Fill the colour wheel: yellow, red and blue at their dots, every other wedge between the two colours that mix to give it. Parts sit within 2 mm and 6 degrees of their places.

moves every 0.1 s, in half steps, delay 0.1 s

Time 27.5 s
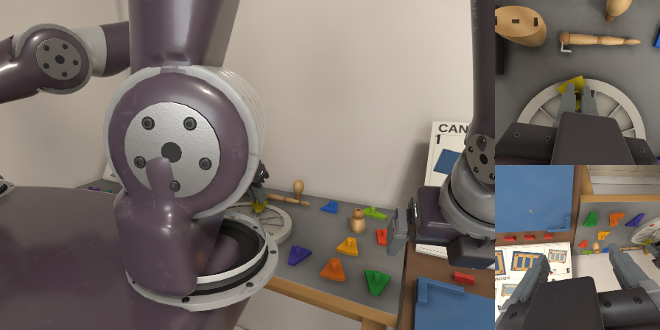C517 R565557339518576562404500528094e531447305 L512585450530589535576500435011e460483396

L501446492506528498500
L502450486506530498500
L502474479506532498500
L503500478508532497500
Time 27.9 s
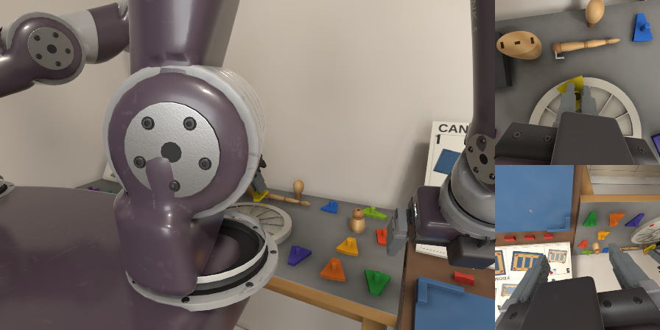C517 R565556339518576562404500528094e531447305 L512576448537587533562503422011e457475395

L503524483509530496500
L500538490508528497500
L499526496505518496500
hold
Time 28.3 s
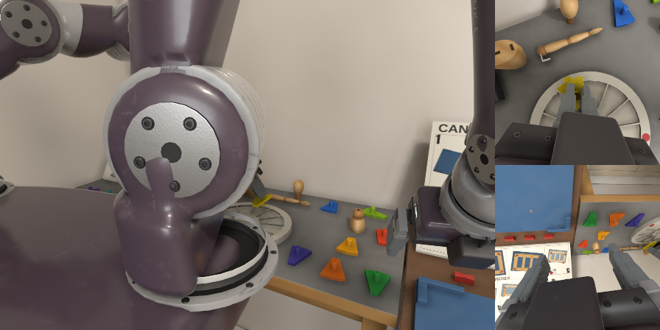C517 R565557339518576562404500528094e531447305 L513580444545584529544507410011e453481393

hold
hold
L496506498497502502500
L493514500495504504500
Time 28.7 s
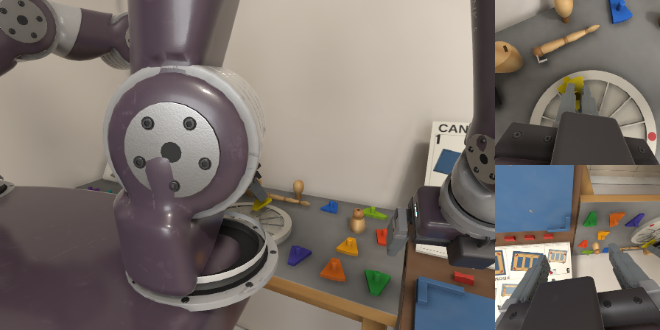C517 R565557339518576562404500528094e531447305 L513581444547584528541507409011e452483393

L493518500
L495514496
L494506492499500498500
L493502490496500501500
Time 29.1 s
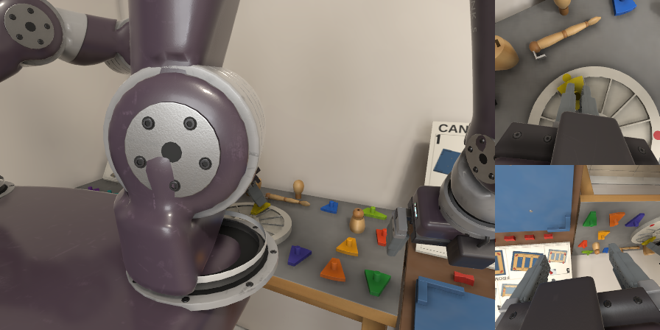C517 R565557339518576562404500528094e531447305 L512585444546585525539506408011e453485394

L496502495491500504500
L499506498488500507500
L500508500488500507500
L499508498489500505500
